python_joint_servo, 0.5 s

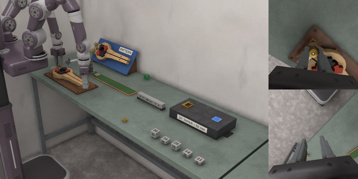R joints 59 21 24 123 -1 13 -20, 208 -432 193, -1 1 -100, 61 79 0, 38. L joints 5 41 40 88 1 11 -155, 412 216 68, 0 0 -100, 51 -86 0, 26. Torso joints 866. Base. Camera -688 -1811 961, 60 66 -44, 74 -67 0
right.servo_j([1.026, 0.366, 0.423, 2.138, -0.010, 0.220, -0.355])
right.gripper.move(0.038)
left.servo_j([0.081, 0.713, 0.693, 1.540, 0.022, 0.195, -2.709])
left.gripper.move(0.026)
torso.move(0.866)
base.move(0.000, 0.000, 0.000)

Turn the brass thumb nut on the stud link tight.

right.servo_j([1.027, 0.366, 0.423, 2.139, -0.009, 0.220, -0.357])
left.servo_j([0.080, 0.719, 0.685, 1.544, 0.016, 0.193, -2.103])
left.gripper.move(0.037)
